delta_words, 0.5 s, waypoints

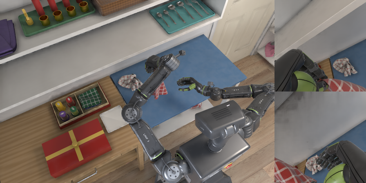R 226 1194 806, -97 23 -9, -9 0 100, 37, tips 15 21 125, 21 72 125, 4 72 125, -12 73 121, -28 75 109. L 58 990 782, -7 99 8, 62 11 -77, 0, tips 16 -38 125, 21 -51 126, 4 -47 125, -13 -47 122, -27 -49 109. Base. Camera 2206, -3 84 54, 100 4 0

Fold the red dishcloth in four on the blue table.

R open 1t500500500m500500500r500500500l500500500 L right 0t500485495i499510496m500504498r500500500l499499500 B500500500
